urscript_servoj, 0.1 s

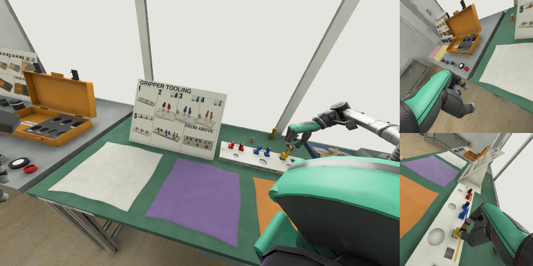R joints 87 110 -92 54 141 -92 -90, 203 -694 914, -6 16 -98, 83 55 4, 2, tips 16 33 124, 17 55 126, 6 45 63, -10 43 56, -22 42 51. L joints 66 39 -44 122 41 -107 58, 501 130 986, -1 0 -100, -100 -8 1, 22, tips 15 -21 125, 15 -72 126, 7 -43 74, -10 -40 66, -21 -39 60. Torso joints 210. Base. Head -40 29. Camera 143 -59 1274, 58 -57 -58, -64 -76 11
servoj([1.5170, 1.9262, -1.6003, 0.9384, 2.4579, -1.6070, -1.5766]) # right
rq_move(250) # right
set_thumb([0.016, 0.033, 0.124]) # right
set_index([0.017, 0.055, 0.126]) # right
set_middle([0.006, 0.045, 0.063]) # right
set_ring([-0.010, 0.043, 0.056]) # right
set_little([-0.022, 0.042, 0.051]) # right
servoj([1.1519, 0.6720, -0.7600, 2.1275, 0.7165, -1.8726, 1.0061]) # left
rq_move(197) # left
set_thumb([0.015, -0.021, 0.125]) # left
set_index([0.015, -0.072, 0.126]) # left
set_middle([0.007, -0.043, 0.074]) # left
set_ring([-0.010, -0.040, 0.066]) # left
set_little([-0.021, -0.039, 0.060]) # left
set_torso([0.210])
set_base([0.000, 0.000, 0.0000])
set_head([-0.7002, 0.5002])

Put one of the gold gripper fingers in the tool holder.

servoj([1.5205, 1.9106, -1.6127, 0.9163, 2.4655, -1.6211, -1.5977]) # right
rq_move(254) # right
set_thumb([0.018, 0.051, 0.118]) # right
set_index([0.019, 0.037, 0.119]) # right
set_middle([0.006, 0.045, 0.062]) # right
set_ring([-0.011, 0.042, 0.056]) # right
set_little([-0.021, 0.041, 0.052]) # right
rq_move(198) # left
set_middle([0.006, -0.044, 0.074]) # left
set_ring([-0.010, -0.040, 0.065]) # left
set_base([0.000, 0.000, 0.0002])
